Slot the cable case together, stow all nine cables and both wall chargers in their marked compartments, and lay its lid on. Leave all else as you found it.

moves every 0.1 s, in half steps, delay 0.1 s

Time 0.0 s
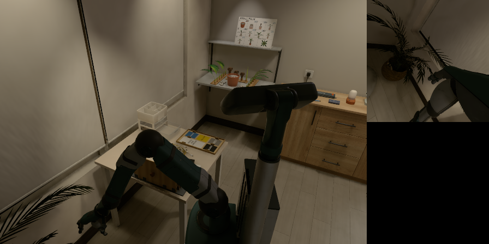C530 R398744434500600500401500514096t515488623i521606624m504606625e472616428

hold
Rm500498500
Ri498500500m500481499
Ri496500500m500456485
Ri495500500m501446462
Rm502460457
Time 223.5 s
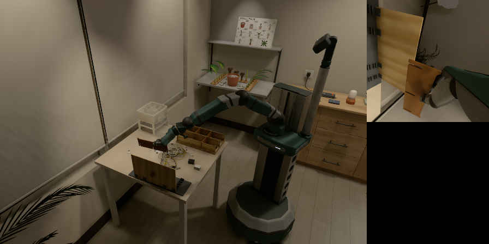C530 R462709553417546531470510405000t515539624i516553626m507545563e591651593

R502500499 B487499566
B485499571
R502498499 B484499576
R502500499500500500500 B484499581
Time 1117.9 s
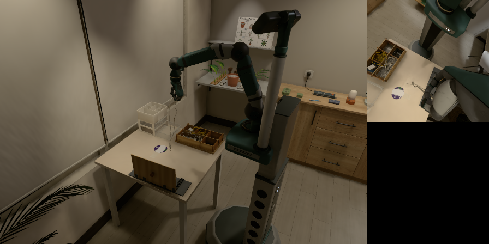C530 R485655606454578543555563445000t517540607i519549608m506545563e573576571

R505424503500476500500
R507424504500476500500
R506428506500478500500t501508495
R502454504500486500500t502509495
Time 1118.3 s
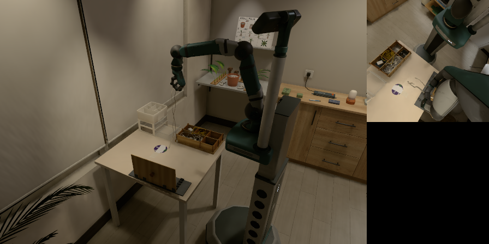C530 R487637607447578534565563457000t517540607i519549607m506545563e578574570

R499482502
Rt501507496i501494496
Rt501505497i501496497
hold
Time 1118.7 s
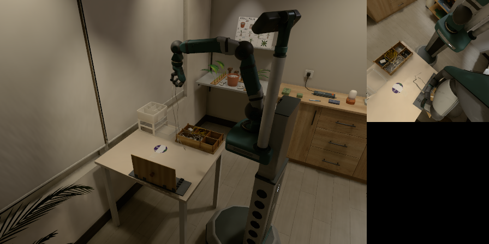C530 R486635607446578533566563459000t517540607i521549608m506545563e578574570

Ri500495497
Rt501507497i501494496
Ri500496497
Rt501507496i500495496
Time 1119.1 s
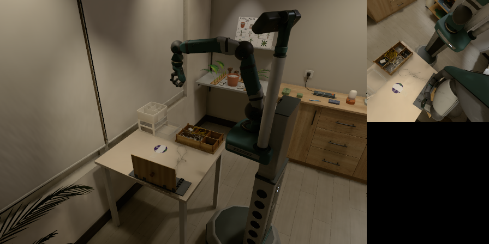C530 R486635607446578533566563458000t517540607i520549608m506545563e578574570

Rt502508496m500500501
Rt501507496m500501499
Rt501502499i500500499
Rt501501499m500500501
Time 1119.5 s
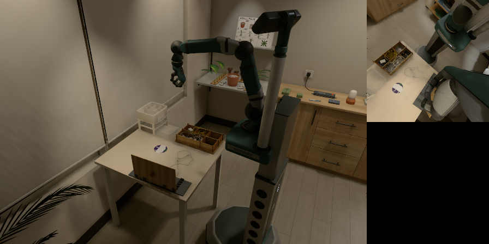C530 R486635607446578533566563458000t517540606i519550607m506545562e578574570

Rm500499504
Rm500499504
Rm500499503
Rm500500502
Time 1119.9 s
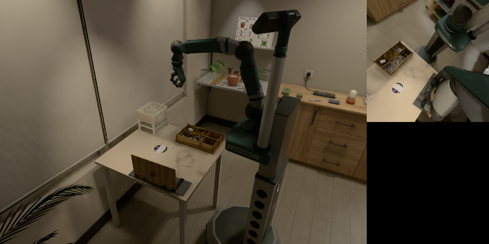C530 R486635607446578533566563458000t517540606i519551607m506544566e578574570

Rm500500502
hold
hold
hold
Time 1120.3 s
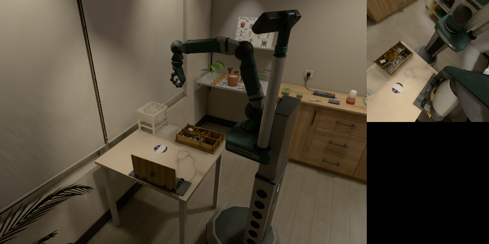C530 R486635607446578533566563458000t517540606i519551607m506544568e578574570

hold
hold
hold
hold
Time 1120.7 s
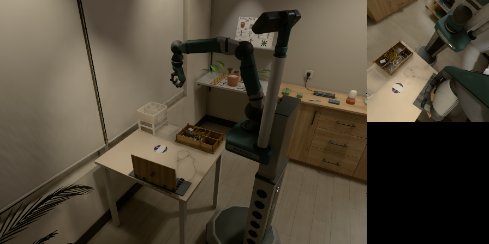C530 R486635607446578533566563458000t517540606i519551607m506544568e578574570

hold
hold
hold
hold
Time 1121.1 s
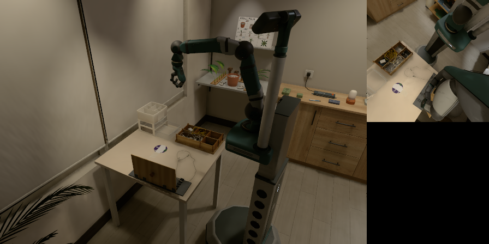C530 R486635607446578533566563458000t517540606i519551607m506544568e578574570

hold
hold
hold
hold
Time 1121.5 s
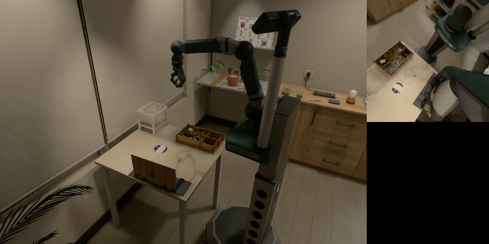C530 R486635607446578533566563458000t517540606i519551607m506544568e578574570

hold
hold
hold
hold
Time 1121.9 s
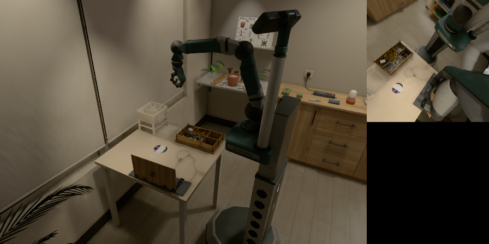C530 R486635607446578533566563458000t517540606i519551607m506544568e578574570

Rt500501499
hold
Ri501499500
hold
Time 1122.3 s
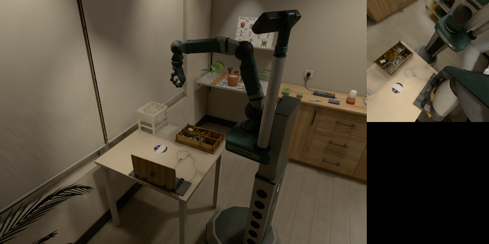C530 R486635607446578533566563458000t517539606i519551607m506544568e578574570

hold
Ri500499499
hold
hold
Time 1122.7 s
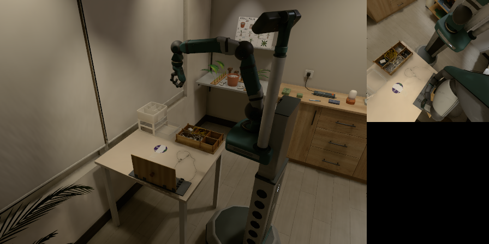C530 R486635607446578533566563458000t517539606i520551607m506544568e578574570

hold
hold
hold
Rt501502499
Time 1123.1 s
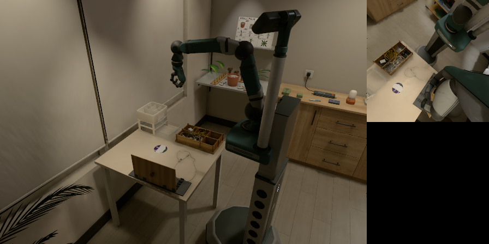C530 R486635607446578533566563458000t517539606i520551607m506544568e578574570

R503504499500504500500
R508542498499538502500t501499499i500502500m500500502
R516586496498578503500t500493500i499509501m500499504
R522612494496602502500t500490501i499513501m500500505
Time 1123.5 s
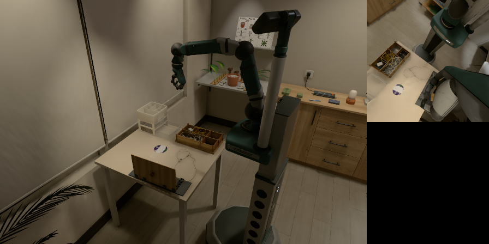C530 R488640607452578541557563447000t518539606i520553607m506544569e578574570

R522616494495608504500t500490502i498511500m500500504
R521614496495608504500t500495500m500500503
R521612496495608504500t500498500i499502500
R519608499495608504500
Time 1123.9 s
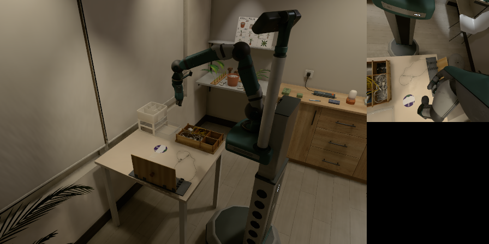C530 R494664607491578561503562421011t518529606i518565607m506543574e574575571

R520606502495608504500
R519606504494608506500
R520606505494608506500
R522604506494606506500
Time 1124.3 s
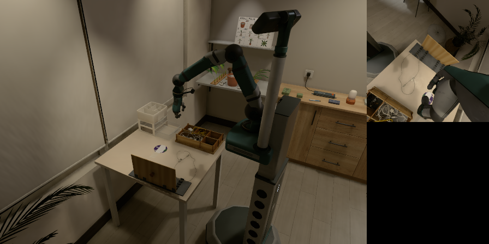C530 R499686607533581548445558440011t518529606i518565608m506543574e566579575

R524602507494608506500
R523600509494608506500
R524600510493608508500
R527602509493606508500
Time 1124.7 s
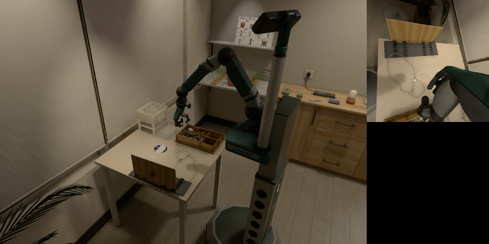C530 R505708607554584509416554494011t518529606i518565608m506543574e558584581

R527596509493602508500
R519562507497568505500
R510526503498530503500
hold
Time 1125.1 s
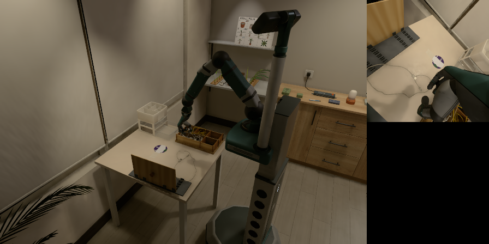C530 R509724607546585476425552540011t518529606i518565608m506543574e552591588

hold
hold
Rt500498503i499503505m500500503
Rt500489513i500515515m499504520
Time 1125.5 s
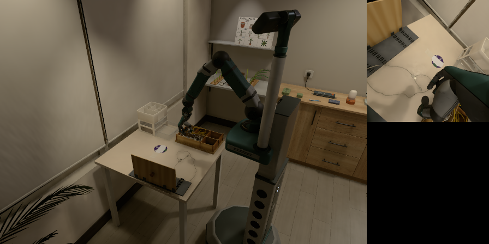C530 R509724607545586475425552541012t518528607i517566609m506543575e552591588

Rt500476517i502529516m498526542
Rt500467512i505532509m499549543
Rt500472504i506523501m501556527
Rt498483499i505510499m502533508
